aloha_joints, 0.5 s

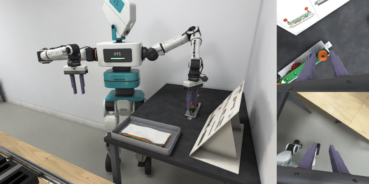R joints 94 51 -80 120 98 -100 67, 382 -204 183, 0 -1 -100, 4 -100 1, 40. L joints -3 117 -25 111 109 -57 51, 327 496 81, 0 0 -100, 65 -76 0, 42. Torso joints 393. Base. Camera 1315 287 538, -93 -12 -35, -11 99 -3
[-0.047, 2.043, -0.433, 1.942, 1.903, -0.987, 0.883, 0.33, 1.644, 0.895, -1.400, 2.087, 1.719, -1.751, 1.169, 0.31, 0.393, 0.000, 0.000, 0.000]

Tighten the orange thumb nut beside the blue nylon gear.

[-0.171, 2.178, -0.433, 1.939, 2.054, -0.849, 1.889, 0.33, 1.644, 0.896, -1.400, 2.087, 1.719, -1.751, 1.169, 0.31, 0.393, 0.000, 0.000, 0.000]
